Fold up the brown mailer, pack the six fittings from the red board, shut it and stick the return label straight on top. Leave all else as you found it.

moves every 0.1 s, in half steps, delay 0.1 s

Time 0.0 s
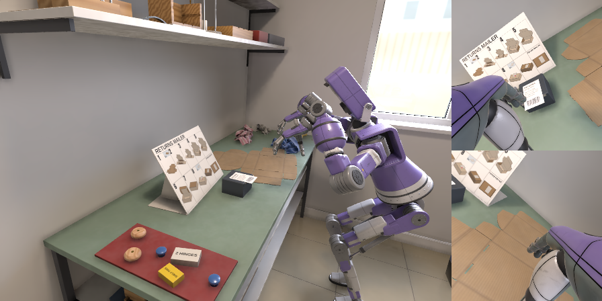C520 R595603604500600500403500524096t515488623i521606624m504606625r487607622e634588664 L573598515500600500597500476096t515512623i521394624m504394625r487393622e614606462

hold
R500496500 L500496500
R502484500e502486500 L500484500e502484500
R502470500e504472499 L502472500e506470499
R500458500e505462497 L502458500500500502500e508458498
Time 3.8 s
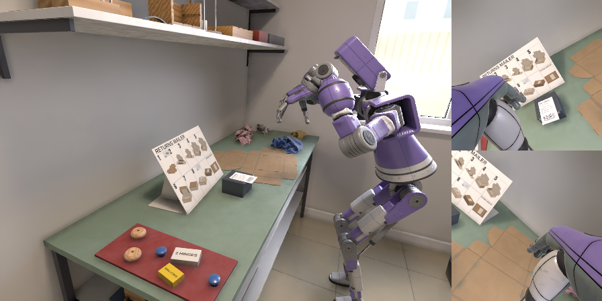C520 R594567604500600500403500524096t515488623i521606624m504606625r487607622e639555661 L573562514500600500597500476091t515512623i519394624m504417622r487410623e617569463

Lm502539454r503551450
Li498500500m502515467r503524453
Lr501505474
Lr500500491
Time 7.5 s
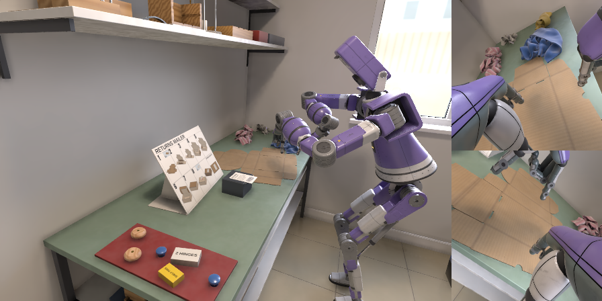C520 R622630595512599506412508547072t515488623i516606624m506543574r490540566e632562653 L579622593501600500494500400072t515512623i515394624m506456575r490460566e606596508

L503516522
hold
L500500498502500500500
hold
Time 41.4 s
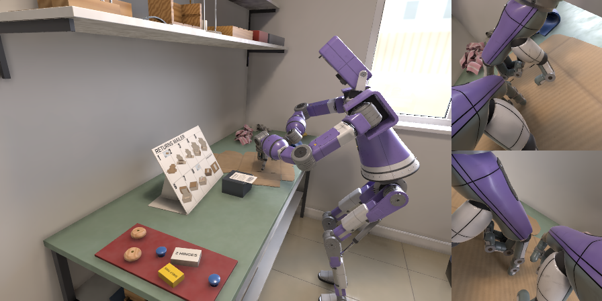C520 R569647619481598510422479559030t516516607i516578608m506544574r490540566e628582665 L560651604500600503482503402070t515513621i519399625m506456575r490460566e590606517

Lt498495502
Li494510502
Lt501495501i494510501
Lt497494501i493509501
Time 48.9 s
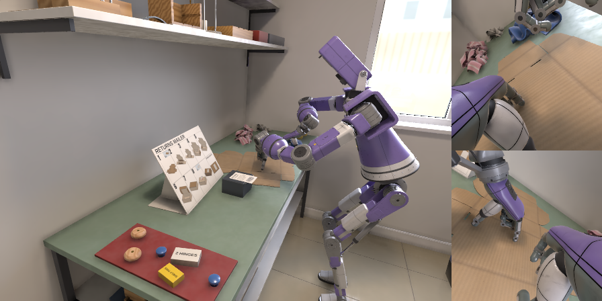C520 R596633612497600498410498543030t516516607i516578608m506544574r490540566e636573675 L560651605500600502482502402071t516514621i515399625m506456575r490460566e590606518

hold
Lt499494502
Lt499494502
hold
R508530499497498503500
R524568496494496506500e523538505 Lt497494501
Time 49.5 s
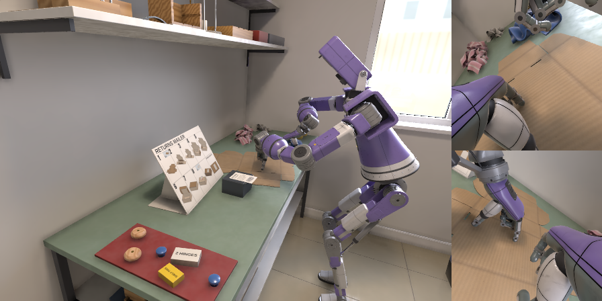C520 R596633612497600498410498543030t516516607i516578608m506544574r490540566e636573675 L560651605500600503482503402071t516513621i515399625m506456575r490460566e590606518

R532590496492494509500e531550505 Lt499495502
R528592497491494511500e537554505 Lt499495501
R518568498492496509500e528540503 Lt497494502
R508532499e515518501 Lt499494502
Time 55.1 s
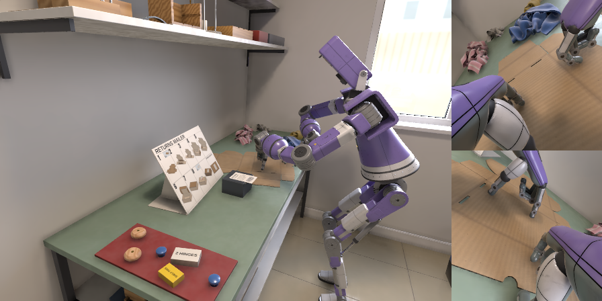C520 R602655610494600502408494539030t515516607i516578608m506544574r490540566e639587671 L560651605500600503483503402071t516513621i516399625m506456575r490460566e590606518

Lt497494502
Lt501495502
Lt497494501i499510502
Lt499495501
Lt497494501
hold
Rt502498500
hold
Lt502495502
Rt503497500 Lt497494502
Lt498494501
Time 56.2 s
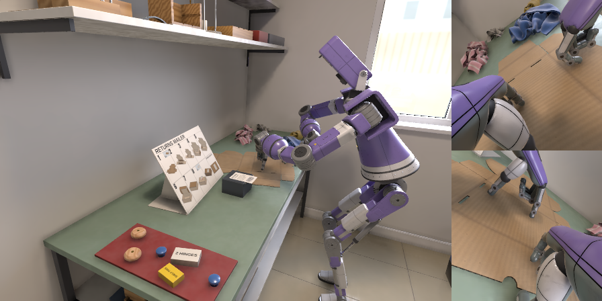C520 R603655611494600502408494539030t516516607i516578608m506544574r490540566e639587672 L560651605500600502483502402071t515513621i515399625m506456575r490460566e590606518

Lt499495501
Lt497494501
Lt499495502
Lt497494502
Lt498494502
Lt502495501
Lt498494501
hold
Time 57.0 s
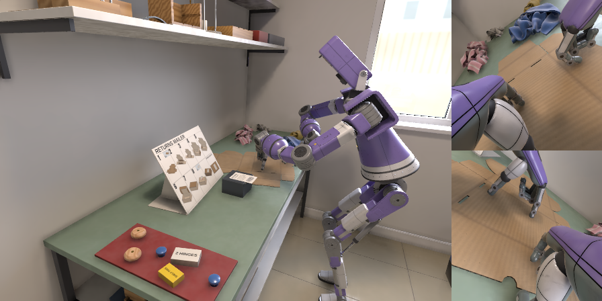C520 R603655611494600502408494539030t516516607i516578608m506544574r490540566e639587672 L560651605500600502483502402071t515513621i515399625m506456575r490460566e590606518

Lt502495502
Rt502497501 Lt499494502
hold
R498510501506500500500 Lt502495501
R498506501520502502500e472512473 Lt498494501
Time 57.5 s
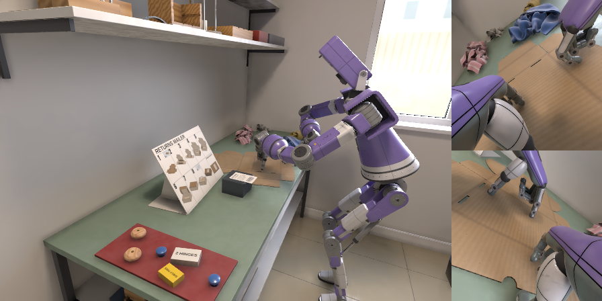C520 R602655611495600504408493539031t516515607i516578608m506544574r490540566e638587671 L560651605500600502483502402071t515513621i515399625m506456575r490460566e590606518

R500502500522502503500
Lt499494502
R498506501504500501500t501498500 Lt497494502
R498506501 Lt501495502
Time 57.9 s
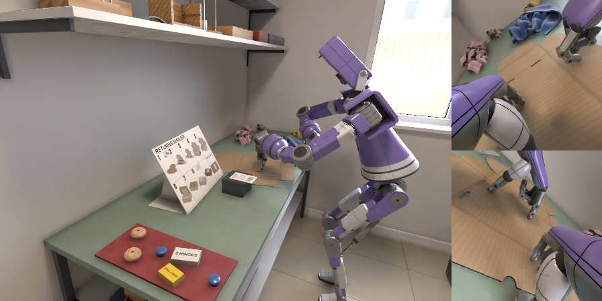C520 R603654611493599514409488539032t517514608i516578608m506544574r490540566e634589667 L560651605500600503483503402071t516513621i515399625m506456575r490460566e590606518

Rt500499500 Lt497494501
Lt498494501
Rt500500499 Lt497494501
Rt500500499 Lt498494502
Rt499500499 Lt502495502
Lt499495502
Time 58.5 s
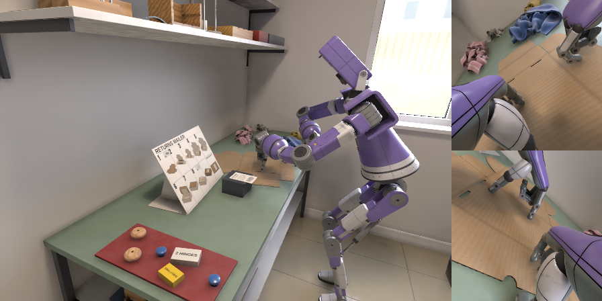C520 R603654611493599514409488539031t516515607i516578608m506544574r490540566e634589667 L560651605500600503483502402071t516513621i515399625m506456575r490460566e590606518

Lt497494501
Lt497494501
R498502501497492503500 Lt502495501
R497500499492480502500 L498530492t497494502
R497498497489474504500 L499532492494498500500t498494502
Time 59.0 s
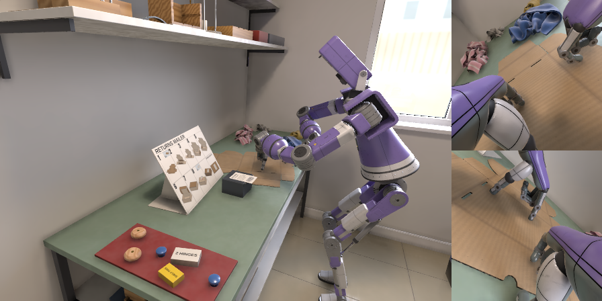C520 R603654610491599511406488533030t516515607i516578608m506544574r490540566e636587669 L560651605500600503483503402071t515513621i515399625m506456575r490460566e590606518

R496496495489472504500e521472531 Lt499495502
R496498495489472504500 Lt499494501
R494500496490472501500 L498532492
R494502496490474501500t499500500 Lt503495501
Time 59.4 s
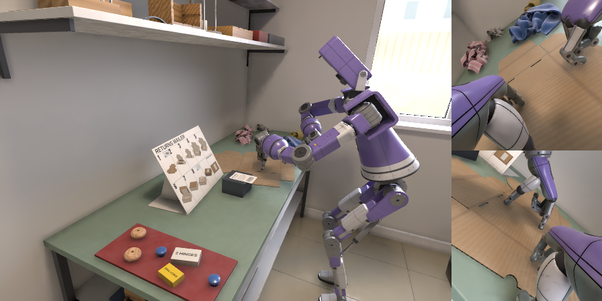C520 R602654609488599502402488514030t516515607i516578608m506544574r490540566e640582675 L560651605500600503483503401071t514513621i515399625m506456575r490460566e590606517

R496504495490474501500t499500500 Lt499494502
R495506497494482500500t501500500 L498532492494498500500i500510502
R494508500t501500500e501492504 Lt499494502
R488508502e496496499 L501532491t498494502
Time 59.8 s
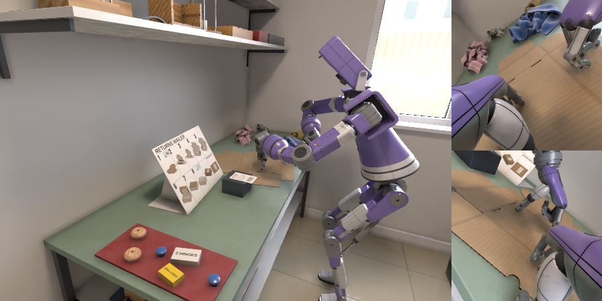C520 R602654608487599496401488502030t516515607i516578608m506544574r490540566e644579678 L560651605500600503484503401071t514513621i515399625m506456575r490460566e590606517

R480506504e496496499 L506532492t499494502
R478506505e496496499 L508532491t502495502
R479506507e496496499 L510532491t500494501
R481506506t499502500e496498499 Lt502494501i503510502
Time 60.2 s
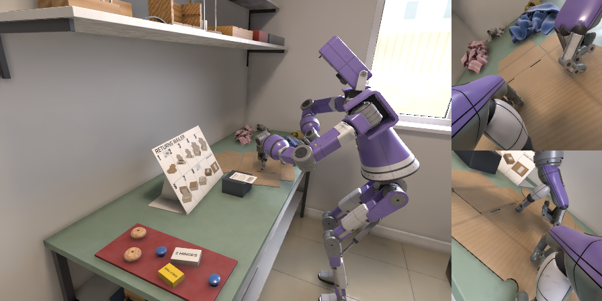C520 R600654608489599495401489502033t517513608i516578608m506544574r490540566e643578678 L561651604499600503484502401070t510513621i512399625m506456575r490460566e591606517

Lt501494502
Rt498504499 Lt504495503i505510503
Rt498505499 Lt503495502i506510503
Rt498506499 Lt504495502
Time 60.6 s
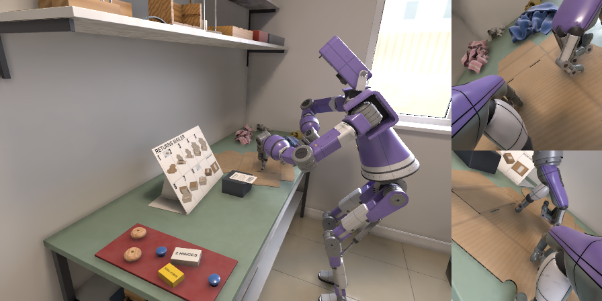C520 R599654608489599495401489502034t517512608i516578608m506544574r490540566e642577678 L561651604499600503485502401070t509513621i512399624m506456575r490460566e591606516

Rt497506498 Li507510503
Rt497507498 Lt502495502i507510503
Lt504495502i508510503
Rt497508498 Lt502495502
Lt504495502
Lt502495502i507510503
Rt496508497 Lt503495502i507510503
Lt502495502
Rt496509497 Lt503495502i507510503
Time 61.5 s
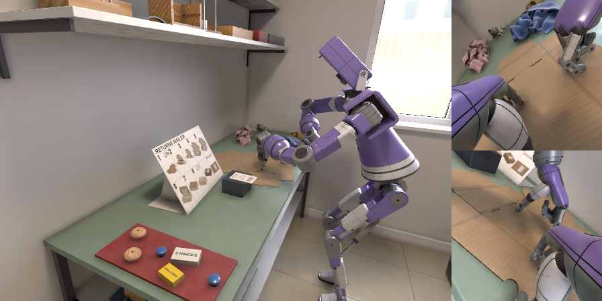C520 R600654608489599495401489502032t516514607i516578608m506544574r490540566e642578678 L561651604499600503486502401070t510512621i515398625m506456575r490460566e591606516

Lt502495502
Lt503495502
Lt502495502
Lt503495502
Lt502495502
Lt503495502
Rt496508497
Lt502495501
Rt496509497 Lt501495501
hold
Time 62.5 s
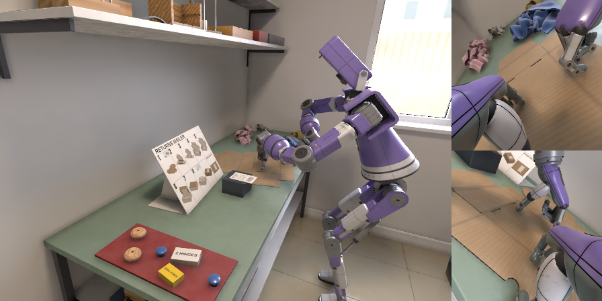C520 R600654608489599495401489502031t516515607i516578608m506544574r490540566e642578678 L561651604499600502486502401070t509512621i516398625m506456575r490460566e591606516

Lt502495502
Rt497508497
Lt504495502
Rt497507497
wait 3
Lt503495502
Lt504496502
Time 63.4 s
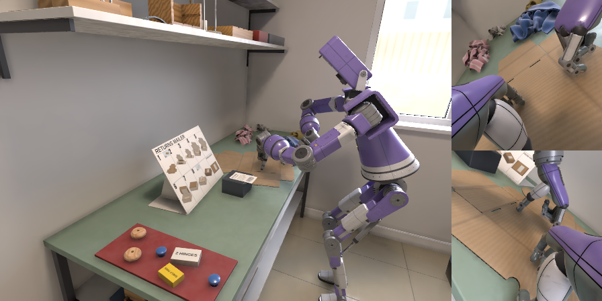C520 R600654608489599495401489502030t516516607i516578608m506544574r490540566e642578678 L561651604499600503485502401070t508512621i516398625m506456575r490460566e591606516

Rt498506497
Li505510503
hold
Rt498505497
hold
Li504509502
Li504508502
R483504506500500506500 Lt504495502i505507502
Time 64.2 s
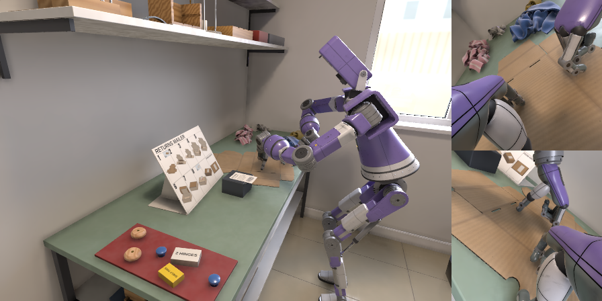C520 R600654608489599495401489502030t516516607i516578608m506544574r490540566e642578678 L561651604499600503485502401070t508512621i516398625m506456575r490460566e591606516

R483502506500500513500 Li505507502
R483498506500500519500t498504497 Lt503495502
R482496508502500518500
R481496506502502518500 Li504507502
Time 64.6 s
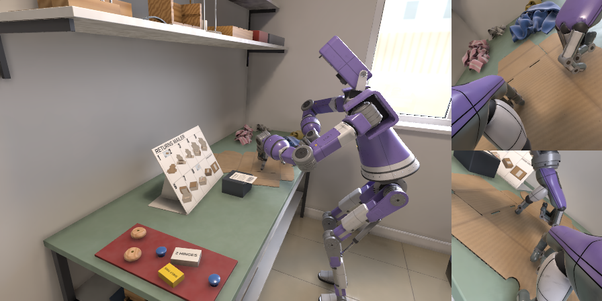C520 R600654608482598494402482501030t516516607i516578608m506544574r490540566e645580679 L561651604499600502485502401070t508512621i516398625m506456575r490460566e591606516

R483494506500502519500
R487492504499500517500t498504498 Lt503495502i503508502
R485488505501500516500e520518504 Li503509502
R485486505501502516500t498503498e522520503
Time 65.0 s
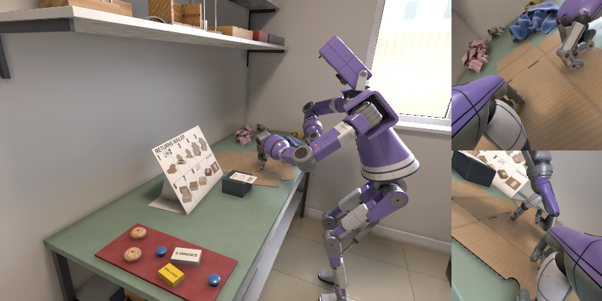C520 R599653608471596495404471501030t516516607i516578608m506544574r490540566e649584679 L561651604499600503485502401070t506512621i516398625m506456575r490460566e591606516

R485484505501502515500
R485482505500500513500 Li503510503
R486482502501500508500 Li503511503
R487482504501502508500
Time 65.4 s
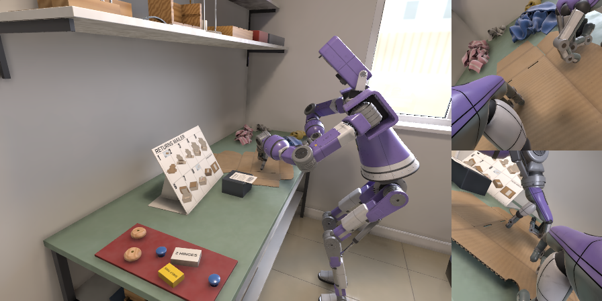C520 R598649608463593495407463501029t515516607i516578608m506544574r490540566e651585680 L561651604499600503485502401070t506512621i516398625m506456575r490460566e591606516

R487488504
Rt499502498
hold
hold
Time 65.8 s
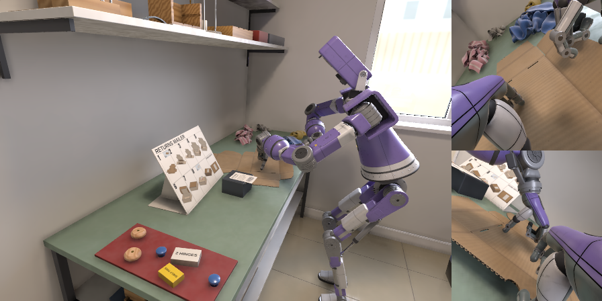C520 R598648608461592495408461501029t515517607i516578608m506544574r490540566e652585680 L561651604499600503485503401070t506512621i515398625m506456575r490460566e591606516

hold
hold
Rt499501499
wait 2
R490498503500500500500
hold
R490500503
hold
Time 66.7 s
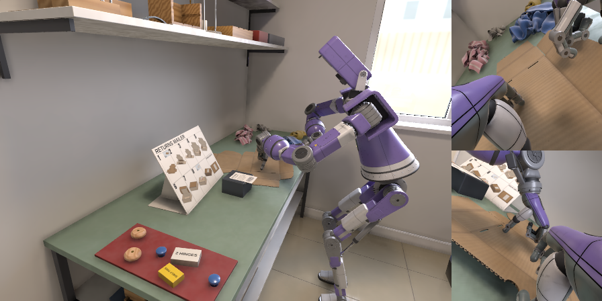C520 R598647608461592495408461501030t516516607i516578608m506544574r490540566e652585680 L561651604499600503485503401070t506512621i515398625m506456575r490460566e591606516

Rt499501499
hold
hold
hold
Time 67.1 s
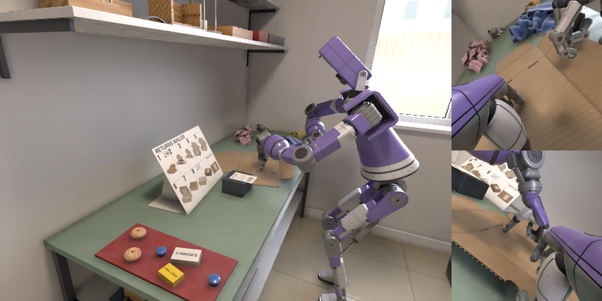C520 R598648609461592495408461501031t516515607i516578608m506544574r490540566e652585680 L561651604499600503485503401070t506512621i515398625m506456575r490460566e591606516

hold
hold
hold
hold
hold
Rt500502499
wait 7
Rt499503499
hold
hold
Rt499503498
hold
hold
hold
hold
Rt498502499
hold
hold
hold
hold
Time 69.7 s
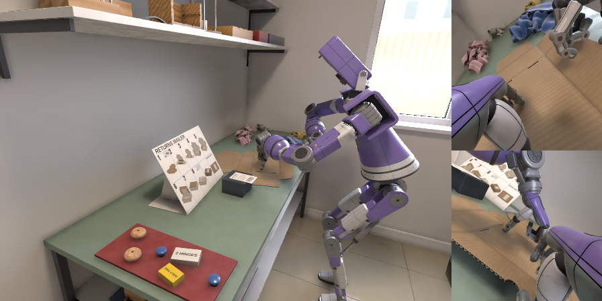C520 R598647608461592495408461501030t516516607i516578608m506544574r490540566e652585680 L561651604499600503485503401070t506512621i515398625m506456575r490460566e591606516

hold
Rt499502499
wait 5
Rt499501499
R490498503
R487490504500504500500
R482482508499508498500
R478476509500512494500
R474474511499516492500
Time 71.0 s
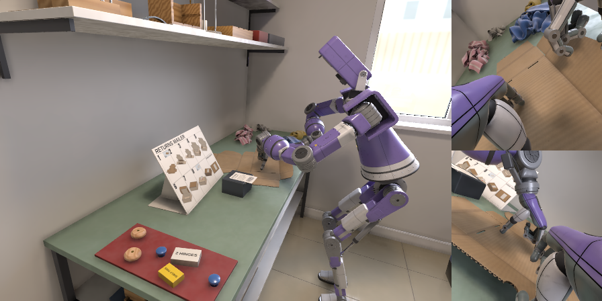C520 R596645609464593497407464505032t516514607i516578608m506544574r490540566e650584680 L561651604499600503485503401070t506512621i515398625m506456575r490460566e591606516

R467476515496522489500t498503499e470482491
R461476517495528485500
R454478519494530483500t498504498 L502532493
R446484522492532482500 L500532494t504495502
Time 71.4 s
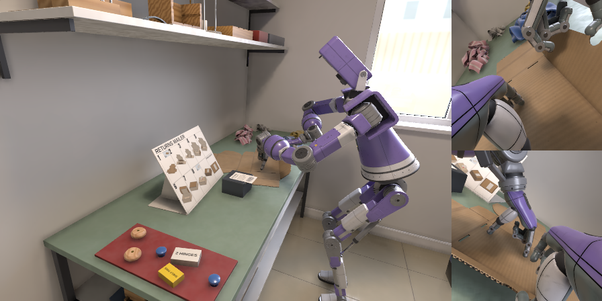C520 R592639611474597498406475523032t516514607i516578608m506544574r490540566e644580678 L561651604499600503485503401070t506512621i515398625m506456575r490460566e591607516

R439490524492534484500 L498532494
R433498526494532489500e464488480 L494532496
R433504522497526497500 L492532494t504495502
R437504519499520503500 L494532494t503495502i500510502
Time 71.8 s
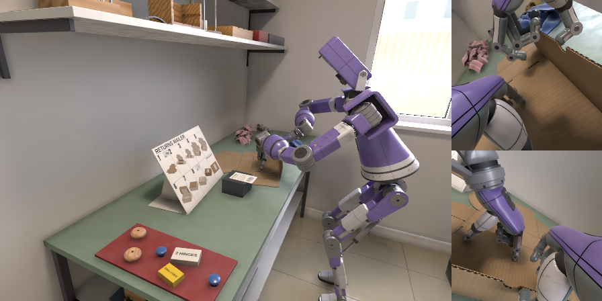C520 R580637615482598498411484543028t515517606i516578608m506544574r490540566e637578675 L560651605500600503484503401070t510513621i519399625m506456575r490460566e590606517

R440516517503518503500 L494532494t503495502i500510502
R442526517507518502500t500499500 Lt501495502
R450536514509518501500e468516466 Lt502494502i499510502
R462542512509516501500e472518467 Lt500494502
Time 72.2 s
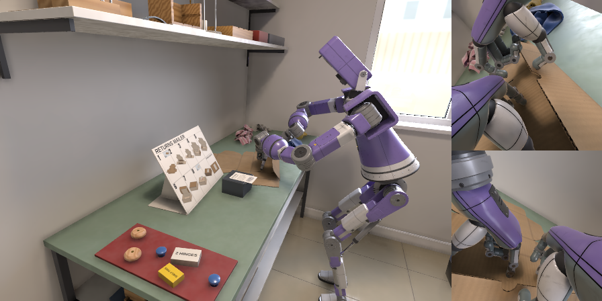C520 R569642619481598505418481554029t515517607i516578608m506544574r490540566e632581669 L559651605500600503484503401071t512513621i520399625m506456575r490460566e590606518

R473538509506512500500 Lt501494502i498510502
R480536509506508498500t502500500 Lt500494501i497510502
R484532509504506499500 Li497510502
Rt504499501 Li497510502
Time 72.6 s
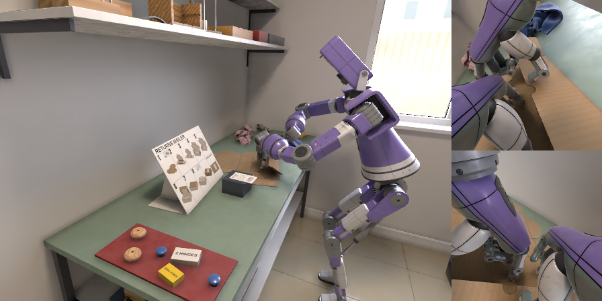C520 R567644619481598508421480557029t512517606i516578608m506544574r490540566e629582665 L560651604500600503484502401070t509513621i517398625m506456575r490460566e590606518

R489532510t505498501
Rt506498501 Lt504495502i498511502
Rt506498501 Lt503495502
Rt507498501 Lt505495503
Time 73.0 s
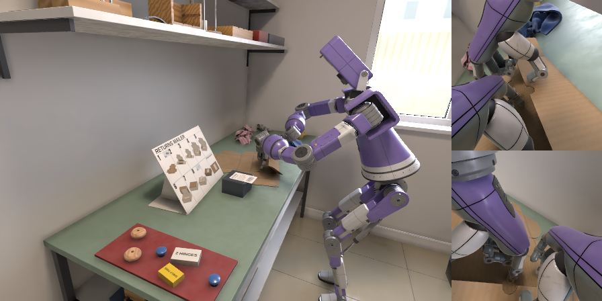C520 R567644619482598507421481558029t513517606i516578608m506544574r490540566e629582666 L560651605500600503483503401070t509513620i515399625m506456575r490460566e590606518

Lt504495503
Rt507498501 Lt505495503
Rt507497501 Lt503495502
Rt507497501
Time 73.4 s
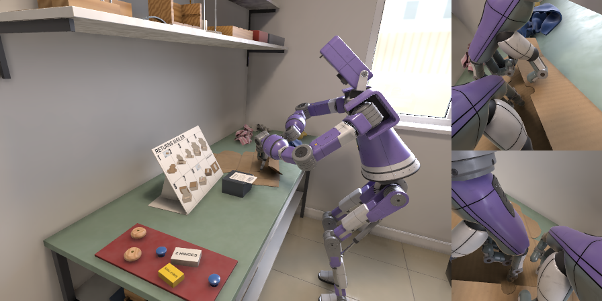C520 R567644619482598507421481558030t514516607i516578608m506544574r490540566e629582666 L560651605500600503483503402071t509513621i515399625m506456575r490460566e590606518

Rt508497501 Lt503494502
hold
hold
Rt508498501
hold
hold
Rt509498501
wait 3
Lt504494502
hold
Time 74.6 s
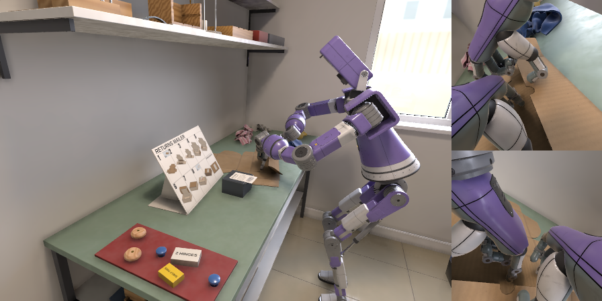C520 R567644620482598507420481557030t515516607i516578608m506544574r490540566e629582666 L560651605500600503483503402071t509513620i515399625m506456575r490460566e590606518

hold
Rt509498501 Lt503494502
hold
Lt504495502
Lt503495502
Lt505495503
Lt503495502
Rt509498501 Lt505495502
Lt503494502
Lt504495502
hold
Lt505495502i500510502
Lt504495502
Lt505495503
hold
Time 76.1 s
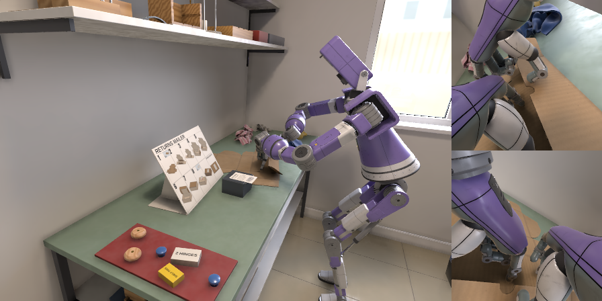C520 R567644620482598507420481557030t516516607i516578608m506544574r490540566e629582666 L560651605500600503483503402070t509513620i515399625m506456575r490460566e590606518

Lt503495502
Lt504495502
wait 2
Lt502494502
Lt503495502
hold
Lt504495502
Lt503495502
Lt504495502
Lt503495502
Lt504495502
Lt503495502
Lt504495502
Lt503495502
Lt505495502
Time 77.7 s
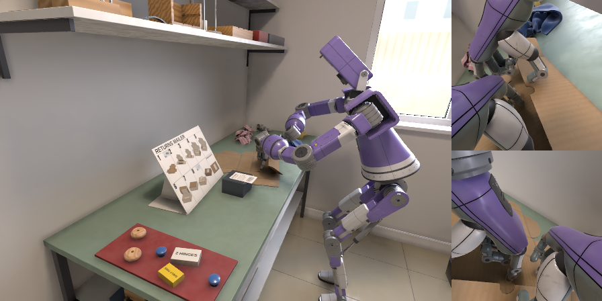C520 R567644620482598507420481557030t516516607i516578608m506544574r490540566e629582666 L560651605500600503483503401070t509513620i515399625m506456575r490460566e590606518

Lt503495502
Lt505495502
hold
Rt509499501 Lt502495502
Lt503495502
R488528502504502501500 Lt505495503i499510502
R508506498506496498500 Lt503495502
R529480491506488494500
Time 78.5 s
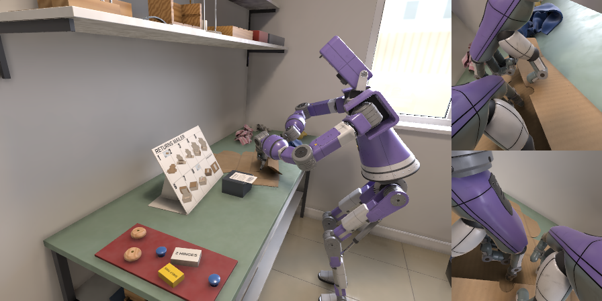C520 R567644620482598508420481557029t518517607i516578608m506544574r490540566e629582666 L559651605500600503483503401070t509513620i515399625m506456575r490460566e590606518

R551464483506482492500e511474520 Lt504495502
R566462485502480493500t499498502i500501501e519472527 Lt502495502
R567460505500480494500t502491509i499507510e536466541 Lt504495502i499510502
R559454531498480492500t497488514i499512517 Lt502495502
